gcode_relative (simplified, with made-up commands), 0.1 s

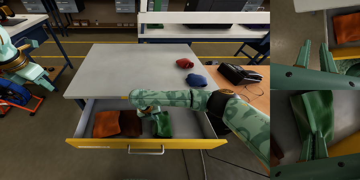R 449 -114 733, -1 -48 -88, 1 -88 48, 5. L 469 346 965, 18 1 -98, -33 -94 -7, 20. Base. Head 0 49. Camera 192 0 1261, 66 0 -75, 0 -100 0

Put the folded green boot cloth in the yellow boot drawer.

T1 G91 G1 X0.4 Y6.1 Z-6.1 A-1.4 B0.1 C-0.2 S0.0
